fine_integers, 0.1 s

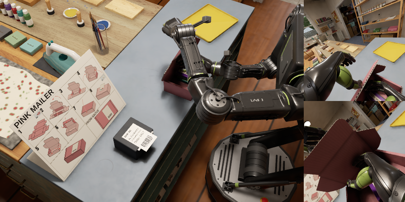R 492 -24 967, 83 56 -5, 56 -83 -2, 49, tips 15 14 124, 20 75 125, 3 80 125, -13 81 122, -27 83 110. L 520 -50 1104, -6 -39 -92, -68 69 -25, 66, tips 14 -8 124, 21 -89 126, 4 -89 126, -12 -90 122, -27 -90 109. Base. Camera 341 941 1955, 18 -59 -79, -96 -28 -1
49248,-2386,96653,-19327,-5689,-18350,4883,1491,1361,12436,2038,7510,12470,324,7978,12515,-1265,8127,12176,-2687,8274,10961,51973,-5045,110382,10370,-26990,5169,6573,1430,-849,12407,2138,-8908,12559,398,-8936,12561,-1232,-8998,12191,-2717,-9020,10884,0,0,0

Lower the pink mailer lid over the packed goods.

49718,-2522,96177,-18848,-5697,-18829,5870,1484,1354,12434,2338,9010,12570,346,8492,12552,-1263,8124,12179,-2748,8309,10953,51897,-5121,110049,10382,-26943,5151,7834,1830,451,12407,2135,-8926,12558,401,-8953,12563,-1229,-9016,12191,-2750,-9198,10889,3,3,0
